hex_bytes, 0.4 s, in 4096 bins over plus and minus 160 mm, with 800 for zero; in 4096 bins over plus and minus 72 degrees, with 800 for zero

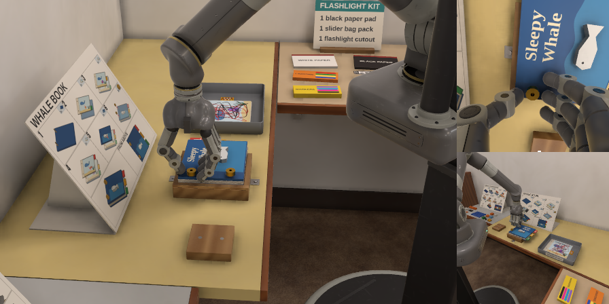R -91 727 1137, 0 100 0, 100 0 0, 27, tips 0 -26 176, 30 23 178, 0 24 178, -30 23 178. Base. Camera 804, -1 52 85, 100 1 0

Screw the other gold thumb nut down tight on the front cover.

7FF7FD7B48017FE624D0A80080080080080F80480080C7FE800816802800800800
